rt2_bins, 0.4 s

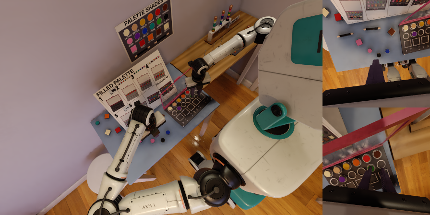R 425 -82 34, 0 1 -100, -41 -91 -1, 30. L 341 271 152, 0 0 -100, 0 -100 0, 0. Base. Camera 115 289 857, 41 -16 -90, -60 -79 -13

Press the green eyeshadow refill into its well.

0 129 128 128 128 128 128 196 129 129 125 129 128 129 255 128 128 128
